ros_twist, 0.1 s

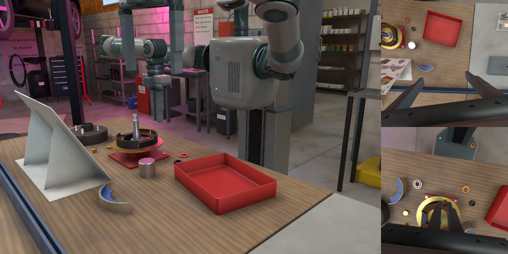R 459 -34 141, 1 0 -100, -6 100 0, 16. L 709 379 378, 0 0 -100, -24 97 0, 128. Camera 1043 963 437, -57 -77 -28, -80 60 -2

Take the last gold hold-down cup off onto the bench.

right_twist: {linear: {x: -0.091, y: 0.035, z: -0.123}, angular: {x: 0.00, y: 0.00, z: 0.00}}
right_gripper: {position: 0.000}
left_twist: {linear: {x: -0.003, y: 0.004, z: 0.001}, angular: {x: 0.00, y: 0.00, z: 0.00}}
left_gripper: {position: 0.128}
